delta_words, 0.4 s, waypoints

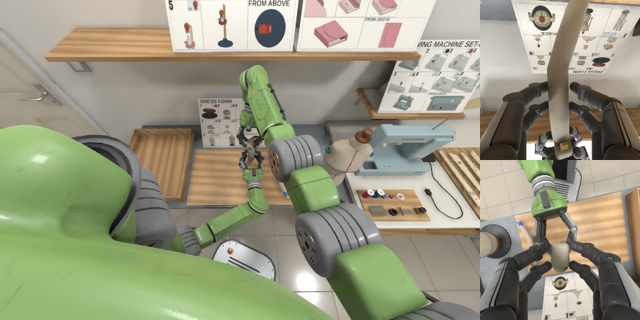R 46 583 445, 0 97 -24, -98 4 17, 28, tips 18 -22 146, 18 23 147, -18 22 147, -18 -22 147. L 51 684 449, -6 1 100, -100 -1 -6, 24, tips 18 22 146, 18 -18 146, -18 -22 146, -18 20 146. Base. Camera 1661, 0 85 52, 100 0 0

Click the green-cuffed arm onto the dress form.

R right 0 close 20t500526488i500463482m500462480r500537481 L right 0 open 5t500503500i500497501m500497500r500503501 B500500500
